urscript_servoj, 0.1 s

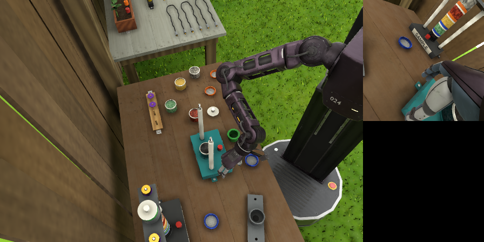R joints 37 55 -70 120 16 -80 84, 432 -204 86, -2 -3 -100, 96 -29 -1, 72, tips 12 -4 105, 20 82 105, 5 81 106, -8 34 55, -18 33 50. Torso joints 697. Base. Camera 802 9 1099, -34 -43 -83, -67 73 -10
servoj([0.6507, 0.9554, -1.2234, 2.0953, 0.2819, -1.3901, 1.4723])
rq_move(26)
set_thumb([0.012, -0.004, 0.105])
set_index([0.020, 0.082, 0.105])
set_middle([0.005, 0.081, 0.106])
set_ring([-0.008, 0.034, 0.055])
set_little([-0.018, 0.033, 0.050])
set_torso([0.697])
set_base([0.000, 0.000, 0.0000])

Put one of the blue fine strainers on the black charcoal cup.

servoj([0.7028, 0.8069, -1.2039, 1.8864, 0.2950, -1.3542, 1.4261])
set_thumb([0.012, -0.003, 0.105])
set_ring([-0.008, 0.033, 0.056])
set_base([0.000, 0.000, 0.0001])
